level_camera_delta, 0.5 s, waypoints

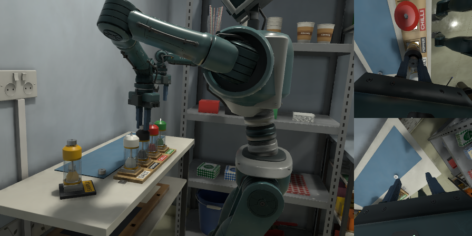R -81 163 1431, 0 100 0, 72 0 69, 65. L -112 215 1001, 0 100 0, 80 0 -60, 23. Base. Camera 369, 1 18 98, 100 -5 0

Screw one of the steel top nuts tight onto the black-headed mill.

L500500500500595500477 B500500500
